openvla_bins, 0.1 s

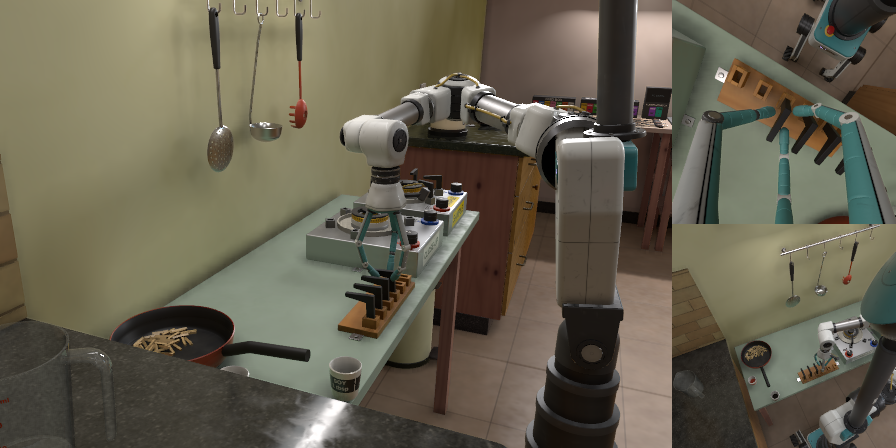R 110 105 1284, 3 95 30, -39 28 -88, 30, tips 0 -21 199, 19 11 200, -18 11 200. Camera 1357, 1 -95 -31

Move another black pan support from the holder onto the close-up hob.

128 128 128 128 128 128 44 128 128 128 128 128 128 128 128 128
